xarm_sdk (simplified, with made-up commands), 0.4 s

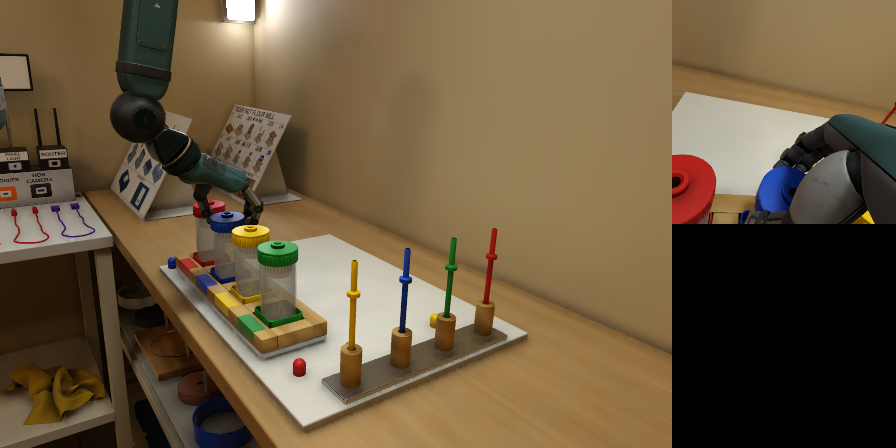R 463 40 151, 17 34 -92, 90 -43 1, 44, tips 19 19 124, 22 74 125, 3 81 124. Base. Camera 137 -797 418, 53 80 -30, 84 -55 2
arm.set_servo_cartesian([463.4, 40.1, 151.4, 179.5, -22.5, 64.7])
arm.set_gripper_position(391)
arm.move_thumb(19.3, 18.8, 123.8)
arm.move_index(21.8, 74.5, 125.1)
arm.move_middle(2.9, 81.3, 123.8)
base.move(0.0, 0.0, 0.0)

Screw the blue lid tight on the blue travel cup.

arm.set_servo_cartesian([461.6, 32.4, 150.4, 180.0, -23.2, 62.6])
arm.set_gripper_position(0)
arm.move_thumb(27.5, 57.1, 110.7)
arm.move_index(20.2, 45.7, 116.4)
arm.move_middle(4.3, 55.2, 119.3)
base.move(-0.2, 0.0, 0.0)
